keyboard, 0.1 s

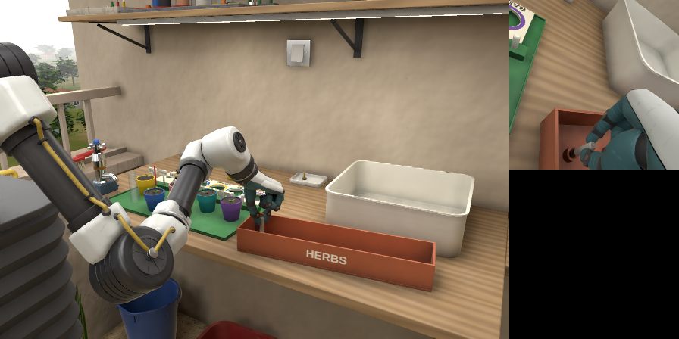R 13 409 869, 0 100 0, 80 0 60, 0, tips 15 38 124, 16 58 125, 7 45 63, -10 42 56, -22 42 51. Base. Camera 479, 0 31 95, 100 1 0

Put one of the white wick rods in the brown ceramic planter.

> f4
